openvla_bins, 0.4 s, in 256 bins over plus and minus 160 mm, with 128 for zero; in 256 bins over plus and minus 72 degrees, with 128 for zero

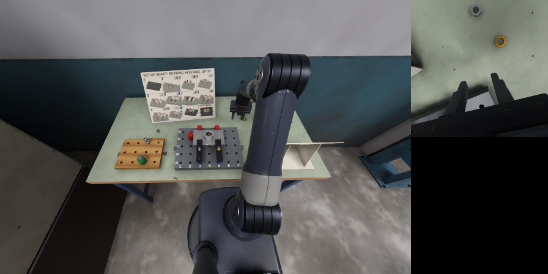R 193 -118 834, 1 48 88, 99 10 -7, 44. Base. Head -1 55. Camera 694, 0 -57 -82

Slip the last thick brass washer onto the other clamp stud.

176 114 169 119 129 132 102 128 128 128 128 128
